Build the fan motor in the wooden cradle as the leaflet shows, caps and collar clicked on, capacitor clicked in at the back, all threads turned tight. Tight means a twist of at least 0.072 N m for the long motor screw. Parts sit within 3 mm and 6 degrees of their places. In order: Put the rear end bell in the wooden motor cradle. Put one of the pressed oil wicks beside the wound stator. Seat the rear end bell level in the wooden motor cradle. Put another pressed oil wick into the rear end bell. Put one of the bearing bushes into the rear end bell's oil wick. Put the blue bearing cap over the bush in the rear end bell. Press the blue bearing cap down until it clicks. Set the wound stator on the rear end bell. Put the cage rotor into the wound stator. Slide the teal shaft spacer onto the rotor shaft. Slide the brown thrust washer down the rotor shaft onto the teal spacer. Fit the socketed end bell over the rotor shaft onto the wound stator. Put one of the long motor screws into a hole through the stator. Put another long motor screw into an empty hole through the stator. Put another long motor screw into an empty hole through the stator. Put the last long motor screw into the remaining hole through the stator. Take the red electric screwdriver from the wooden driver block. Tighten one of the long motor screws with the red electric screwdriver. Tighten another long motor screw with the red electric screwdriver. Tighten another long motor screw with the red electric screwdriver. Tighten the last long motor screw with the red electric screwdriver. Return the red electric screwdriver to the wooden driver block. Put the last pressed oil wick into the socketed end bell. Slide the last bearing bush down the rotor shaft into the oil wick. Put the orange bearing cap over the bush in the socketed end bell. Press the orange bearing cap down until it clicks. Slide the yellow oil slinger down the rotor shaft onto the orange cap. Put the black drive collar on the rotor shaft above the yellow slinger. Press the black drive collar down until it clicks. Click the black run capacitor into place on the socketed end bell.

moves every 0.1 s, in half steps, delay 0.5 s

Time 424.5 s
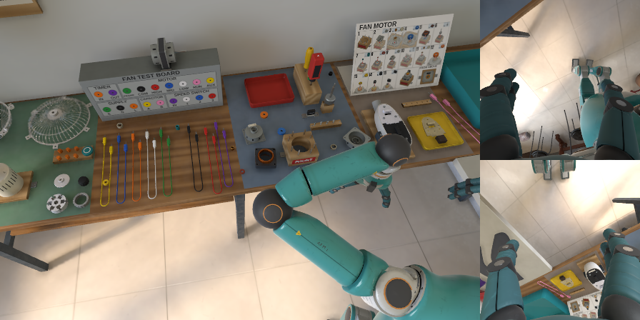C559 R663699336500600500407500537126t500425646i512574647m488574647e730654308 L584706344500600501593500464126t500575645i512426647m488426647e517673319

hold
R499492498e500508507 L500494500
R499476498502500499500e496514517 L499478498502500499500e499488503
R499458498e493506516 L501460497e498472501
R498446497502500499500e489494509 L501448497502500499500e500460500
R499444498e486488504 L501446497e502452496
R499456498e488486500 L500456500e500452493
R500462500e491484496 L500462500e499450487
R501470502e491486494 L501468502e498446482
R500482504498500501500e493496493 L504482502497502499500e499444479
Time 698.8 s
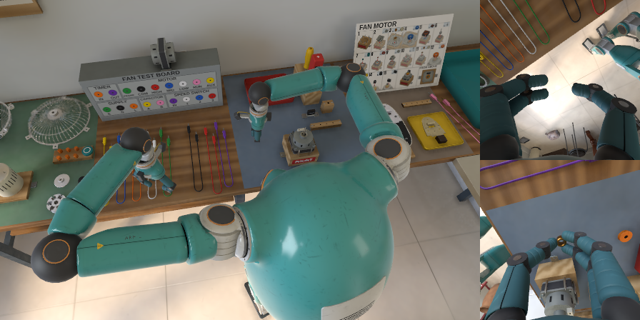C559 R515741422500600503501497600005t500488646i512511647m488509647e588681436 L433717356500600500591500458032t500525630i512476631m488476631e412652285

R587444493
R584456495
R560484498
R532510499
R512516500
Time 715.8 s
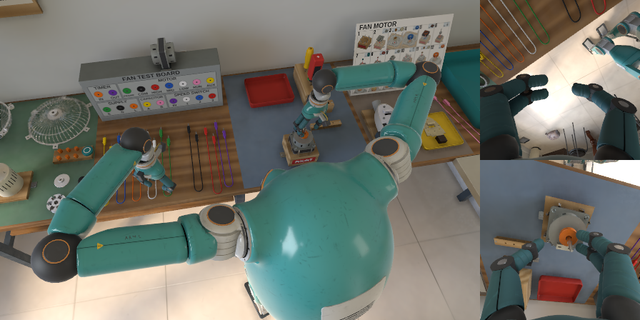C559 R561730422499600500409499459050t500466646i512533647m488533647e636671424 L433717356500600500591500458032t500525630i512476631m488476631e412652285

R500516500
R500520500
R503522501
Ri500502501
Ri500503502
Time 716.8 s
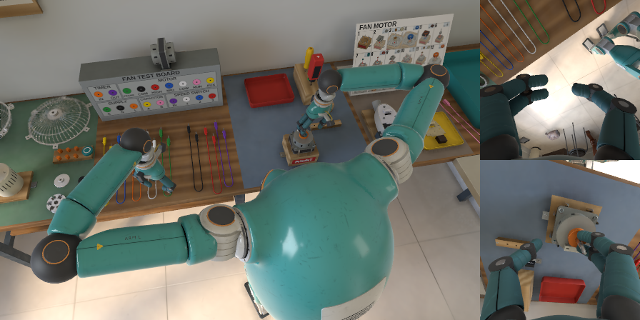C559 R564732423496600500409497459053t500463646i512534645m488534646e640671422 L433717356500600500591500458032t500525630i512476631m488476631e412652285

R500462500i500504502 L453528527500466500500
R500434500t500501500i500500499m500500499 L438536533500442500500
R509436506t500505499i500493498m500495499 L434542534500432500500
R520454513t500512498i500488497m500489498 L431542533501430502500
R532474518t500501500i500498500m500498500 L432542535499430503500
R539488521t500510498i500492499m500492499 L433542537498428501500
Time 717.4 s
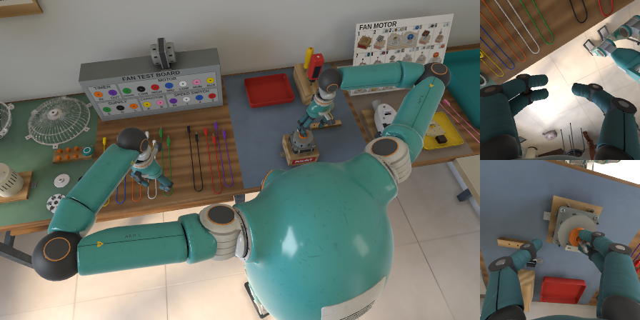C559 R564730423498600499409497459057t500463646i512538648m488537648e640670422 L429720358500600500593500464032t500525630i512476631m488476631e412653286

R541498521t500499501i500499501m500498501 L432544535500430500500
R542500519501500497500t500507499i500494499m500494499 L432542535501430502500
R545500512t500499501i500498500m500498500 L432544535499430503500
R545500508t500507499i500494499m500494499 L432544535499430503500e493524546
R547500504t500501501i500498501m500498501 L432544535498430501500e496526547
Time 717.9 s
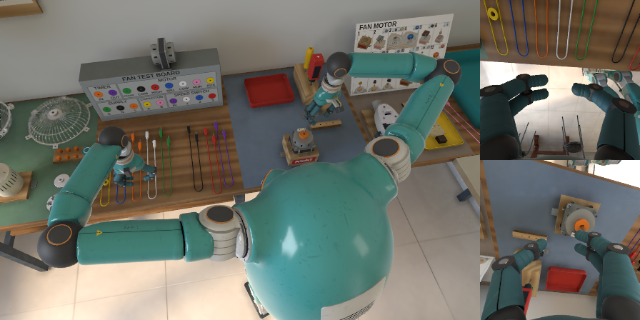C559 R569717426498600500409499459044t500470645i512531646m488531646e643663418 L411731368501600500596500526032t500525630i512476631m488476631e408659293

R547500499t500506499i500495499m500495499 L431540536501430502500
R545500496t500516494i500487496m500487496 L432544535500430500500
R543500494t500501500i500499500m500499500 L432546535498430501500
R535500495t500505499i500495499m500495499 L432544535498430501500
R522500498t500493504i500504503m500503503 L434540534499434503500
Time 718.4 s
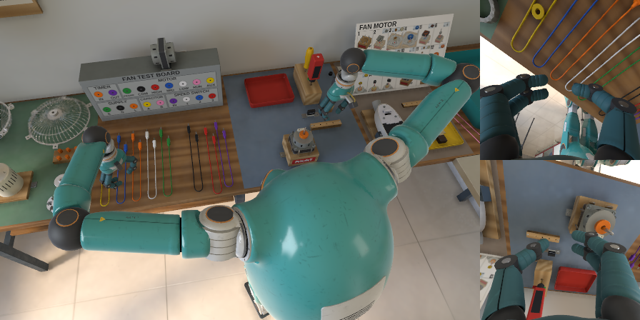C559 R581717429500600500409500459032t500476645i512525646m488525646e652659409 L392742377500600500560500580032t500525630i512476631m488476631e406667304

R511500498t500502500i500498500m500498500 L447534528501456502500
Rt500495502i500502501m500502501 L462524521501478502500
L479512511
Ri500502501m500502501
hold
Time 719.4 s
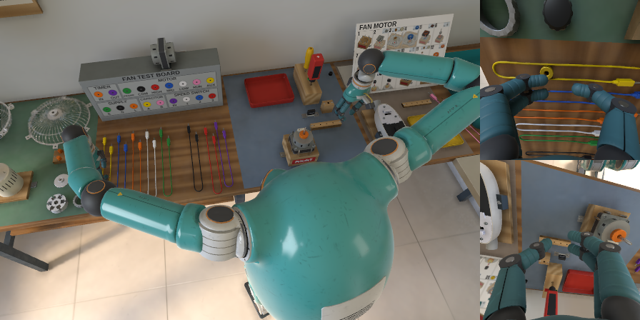C559 R593717428500600500409500459024t500479645i512520646m488520646e660652396 L367757390500600500484500599032t500525630i512476631m488476631e409684330

L499526479
L499526491
L500522500
L501514502
L500506500
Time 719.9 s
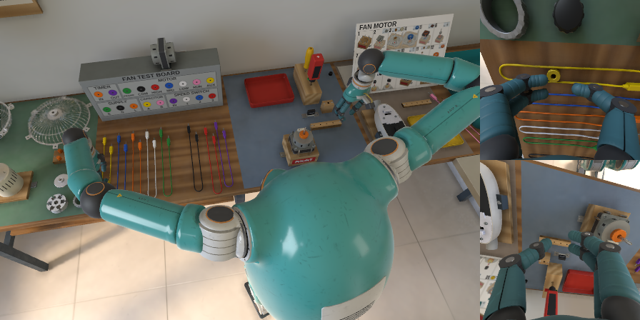C559 R593717428500600500409500459025t500479645i512520647m488520647e660652396 L367760385500600496484504599032t500525630i512476631m488476631e409684329

L499502498
hold
hold
L501504502
L501508502
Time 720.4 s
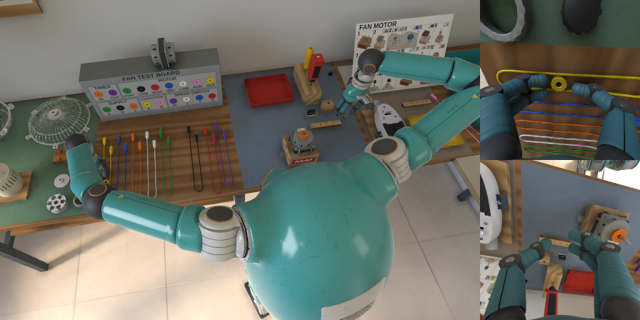C559 R592717428500600500409500459025t500479645i512520647m488520647e660653396 L367765384501600495484505599032t500525630i512476631m488476631e409687329

L501510502
L500508500
hold
L502504499
hold
hold
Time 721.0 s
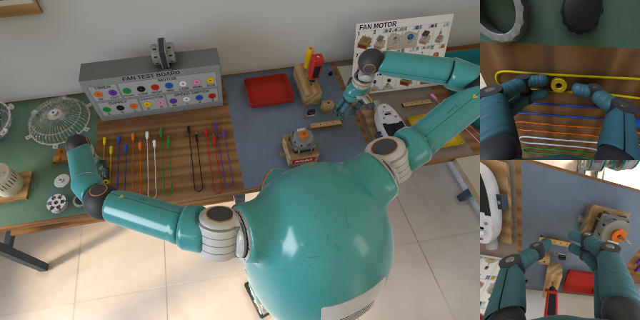C559 R593717428500600500409500459025t500478645i512520647m488520647e660653396 L367766384501600495484505599032t500525630i512476631m488476631e409688329

L501506497t500495501i500505500m500505500
L501508497
Li500505500m500505500
L501508497497500499500i500505500m500505500
Lt500498501i500505500m500505500
Lt500503501i500505500m500505500
Li500505500m500505500
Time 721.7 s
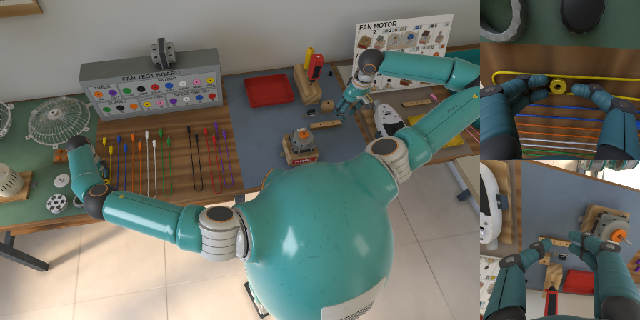C559 R593717428500600500409500459025t500478645i512520647m488520647e660653396 L367767384501600495484505599030t500524629i512477631m488477631e409688329

Li500505500m500505500
L500506496i500505500m500505500
L499506494497500499500t500499501i500501500m500501500
L500506496t500497500i500500499m500501499
Lt500495500i500501499
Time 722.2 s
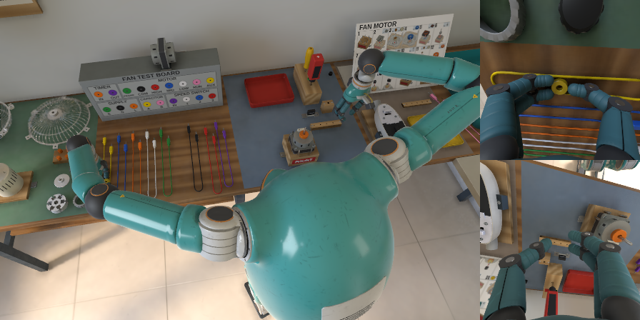C559 R593717428500600500409500459025t500478645i512520647m488520647e660653396 L367767384501600495484505599018t500520629i512484631m488485631e410688330

hold
Lt500496500i500503499m500503499
Lt500496500
hold
hold
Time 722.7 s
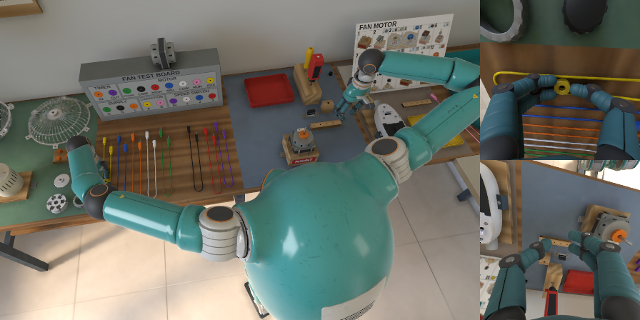C559 R593717428500600500409500459025t500478645i512520647m488520647e660653396 L367767383501600495484505599017t500522628i512488631m488488631e409688330

L500500496
L502494496
L509482499
L521470503
L541466510
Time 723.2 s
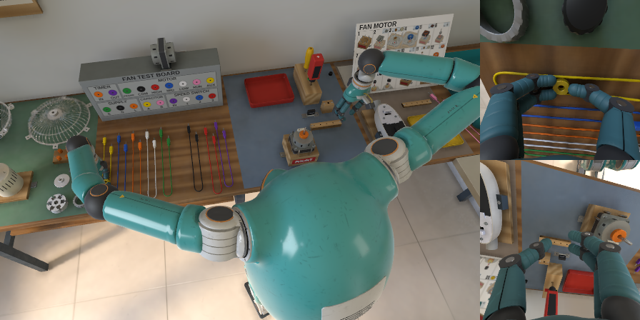C559 R593717428500600500409500459025t500478645i512520647m488520647e660653396 L367767383501600495484505599015t500520628i512487631m488488631e409688330

L560470513
L571476512t500497499
L574480513
L572482514
L572484514
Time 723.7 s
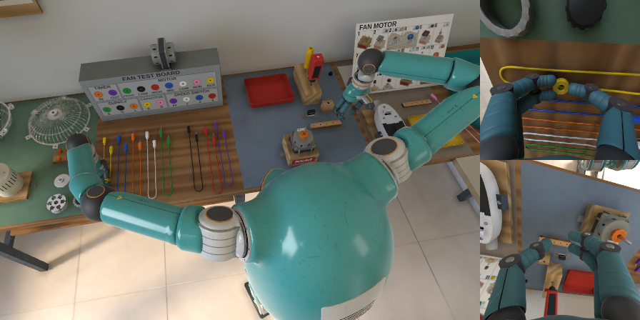C559 R592717428500600500409500459025t500478645i512520647m488520647e660652396 L369764383501600494484506599015t500520629i512487631m488488631e408685327

L574484513
L574484513
L573484516
L572484514e501488513
L574484513497500499500
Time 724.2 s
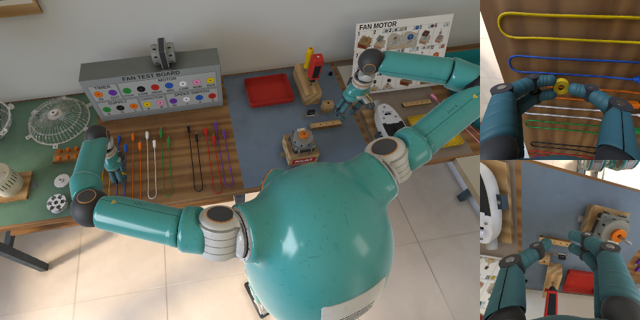C559 R593717428500600500409500459025t500478645i512520647m488520647e660653396 L387757387501600494484506599015t500520630i512487631m488488631e407679322

L574484513
L573482516
L572484514
L572484514
L575484515
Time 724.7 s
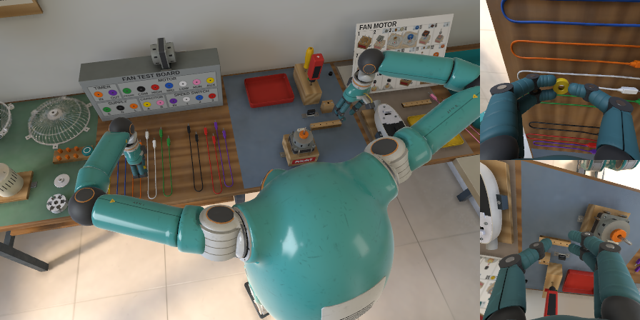C559 R592717428500600500409500459025t500478645i512520647m488520647e660653396 L407753391501600495484505599015t500520630i512487631m488488631e407676322

L572484514
L572484514
L572484514
L573484516
L573484516e517494543
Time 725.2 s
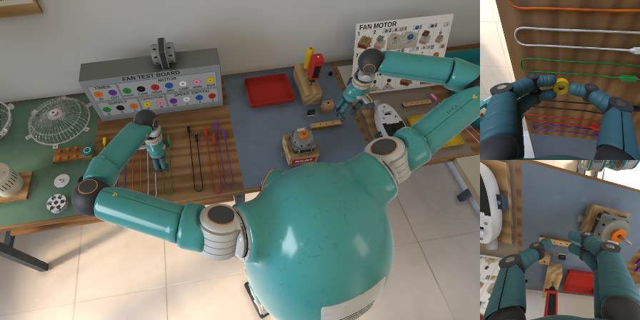C559 R592717428500600500409500459025t500478645i512520647m488520647e660653396 L427748395501600494484506598015t500520630i512487631m488488631e408676328

L574484513t500497498i500502499m500502499
L572484514
L572484514
L572484514
L572484514
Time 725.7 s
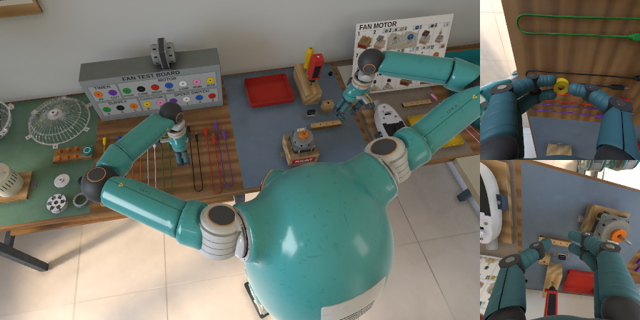C559 R592717428500600500409500459025t500478645i512520647m488520647e660653396 L447744399501600494483506598015t500520630i512487631m488488631e411676337

L575484515
L573484516
L572484514
L572484514
L575484515
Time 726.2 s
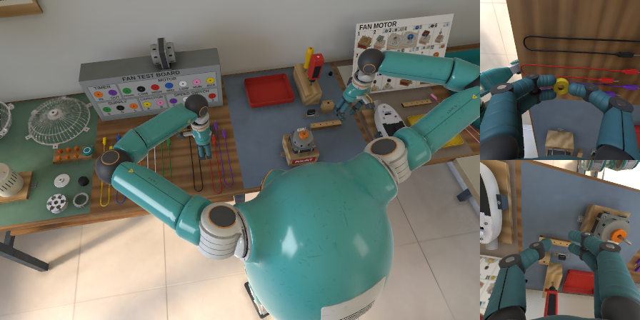C559 R592717428500600500409500459025t500478645i512520647m488520647e660653396 L466740403502600494483506598015t500520629i512487631m488488631e418676350

L575484515
L572484514
L572484514
L572484514
L573484516
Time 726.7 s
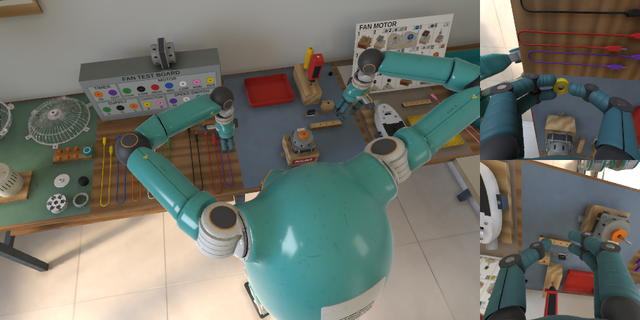C559 R592717428500600500409500459025t500478645i512520647m488520647e660653396 L486736407502600494483506598015t500520629i512487631m488488631e428675363

L573484516501500502500
L574484513
L574484513
L572484514
L572484514
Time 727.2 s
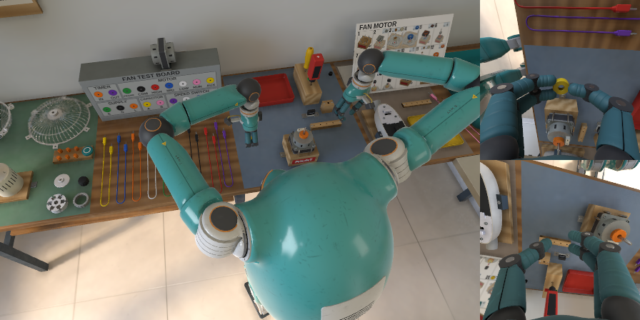C559 R592717428500600500409500459025t500478645i512520647m488520647e660653396 L506731411502600494483506598015t500520629i512487631m488488631e442674375

L573484516
L575484515
L572484514
L572484514
L569486513
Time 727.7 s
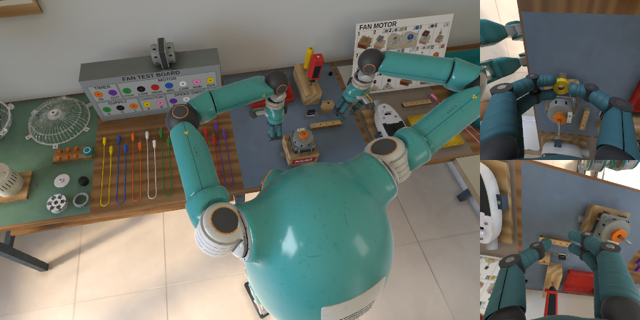C559 R593717428500600500409500459025t500478645i512520647m488520647e660653396 L526727415501600494483506598015t500520629i512487631m488488631e460671384

L554488511
L535492507
L517496504
hold
L500500500
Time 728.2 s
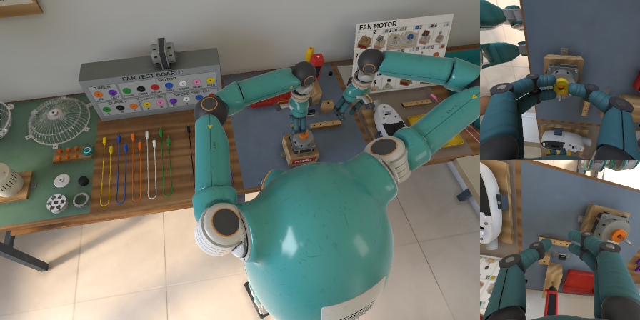C559 R593717428500600500409500459025t500478645i512520647m488520647e660653396 L546722419501600494483506598015t500520629i512487631m488488631e480668388

hold
L500502500
L500512500504500500500
L499522498509500499500
L499530498509500499500
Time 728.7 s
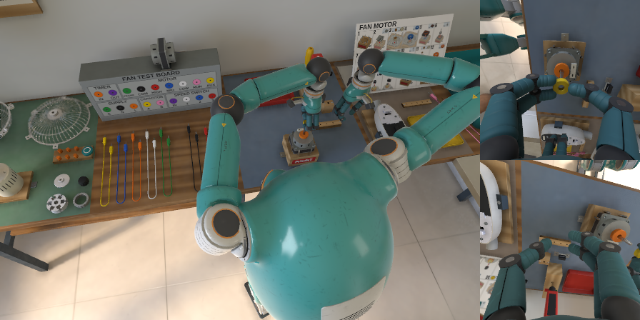C559 R592717428500600500409500459025t500478645i512520647m488520647e660653396 L554720421501600495483505598015t500520629i512487631m488488631e489667388

L499534498506500499500
L502542499
L502546499
L502536499
L500522500t500498499i500502500m500501500
L500510500t500499500i500501500
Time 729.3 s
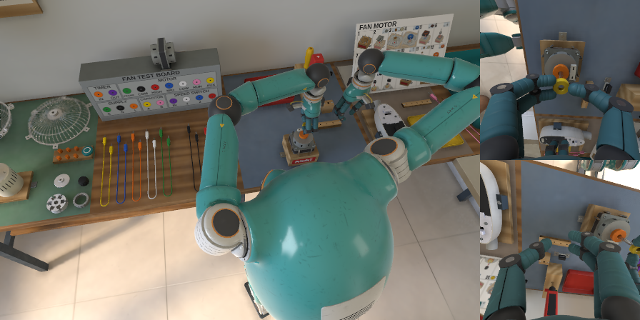C559 R592717428500600500409500459025t500478645i512520647m488520647e660653396 L554724421502600499483501599015t500520629i512487631m488488631e487668388

Lt500501500i500499500m500499500
Lt500502500i500498500m500498500
Lt500504499i500496499m500496499
Lt500505500i500495500m500495500
Li500493500m500492500
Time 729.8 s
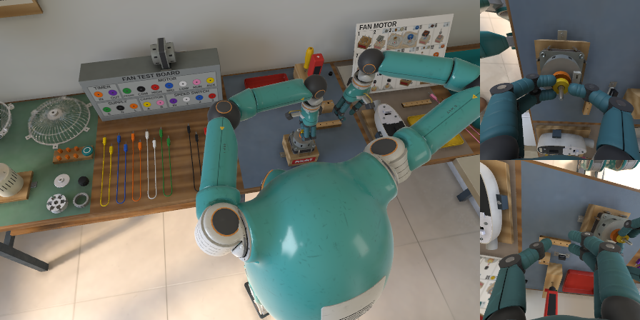C559 R593717428500600500409500459025t500478645i512520647m488520647e660653396 L555734420502600501484500599015t500520629i512487631m488488631e486673388

Lt500500501m500493500
Lt500498500
Lm500498499
hold
Li500500499
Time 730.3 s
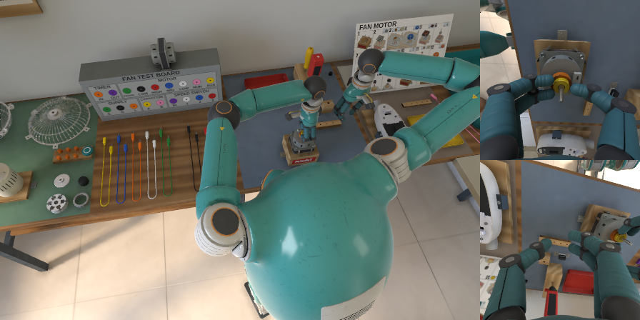C559 R593717428500600500409500459025t500478645i512520647m488520647e660653396 L555735420502600501484500599023t500524629i512483631m488484631e486674388

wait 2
L500486500
L500470500
L500448500
L500436500
L498442501
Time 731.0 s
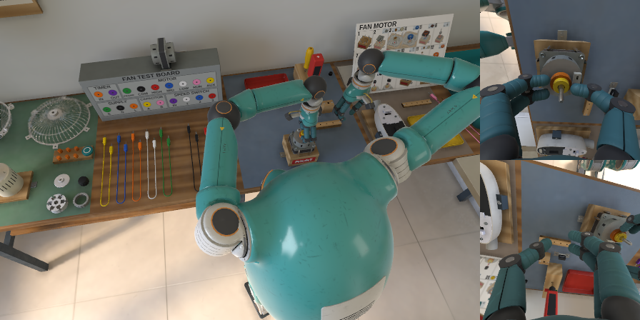C559 R592717428500600500409500459025t500478645i512520647m488520647e660653396 L555735420502600501484500599028t500523629i512478630m488478630e486674388

L500462500
L500480500
hold
hold
hold
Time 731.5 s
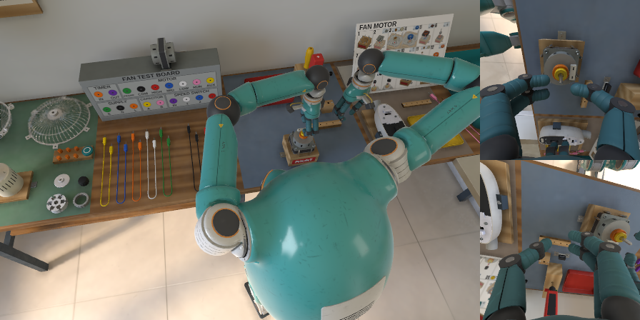C559 R592717428500600500409500459025t500478645i512520647m488520647e660653396 L555723421502600501483500599028t500523629i512478630m488478630e486668388

B500499502
B498495507
B496490515
B495484523
B494479530
B492474536
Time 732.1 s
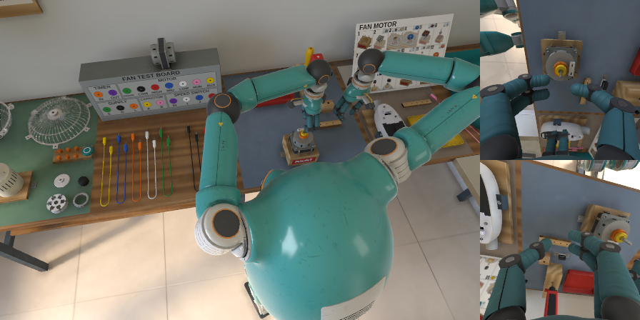C559 R592717428500600500409500459025t500478645i512520647m488520647e660653396 L554719420502600501483500599028t500523629i512478630m488478630e486665388

B491470542
B490467546
B490465551
B490464553
B489463554
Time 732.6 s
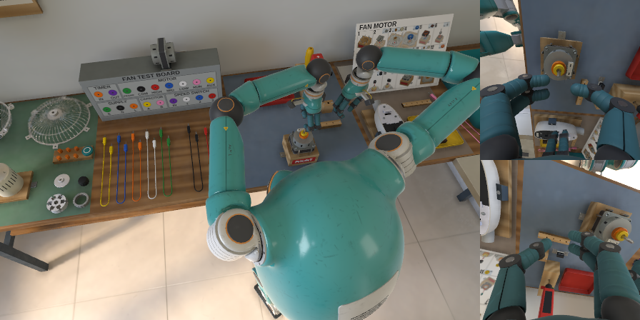C559 R592717432500600500412500452025t500478645i512520647m488520647e661653404 L554719422502600501476500597028t500523629i512478630m488478630e489665384

B489463553
B489464551
B490465549
B491468546
B492472541
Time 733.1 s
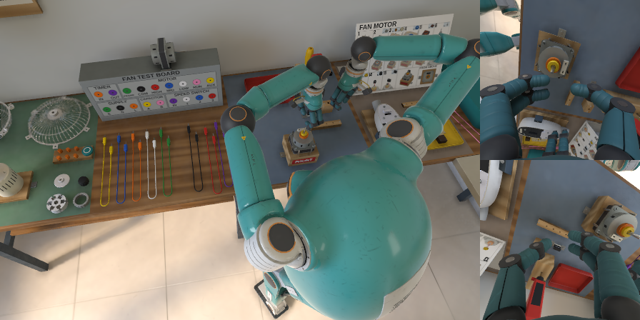C559 R589717442500600500423500437025t500478645i512520647m488520647e662653426 L554719425502600501458500591028t500523629i512478630m488478630e496665377

B493476535
B494481528
B495486521
B497491513
hold
